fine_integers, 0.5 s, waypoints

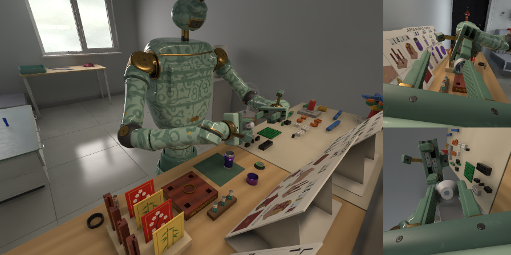R 496 -32 229, 4 98 -18, 30 -18 -94, 34. L 516 44 252, 16 -98 12, -96 -18 -19, 52. Base. Camera 824 -609 533, -67 59 -45, 66 76 1
49641,-3156,22857,-17421,-2389,-2565,3355,51647,4431,25189,11514,-11869,15366,5163,0,0,0

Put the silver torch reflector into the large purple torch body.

52875,-389,25380,-16156,-177,-2922,2358,51701,4525,25145,11564,-11898,15296,5163,30,8,4
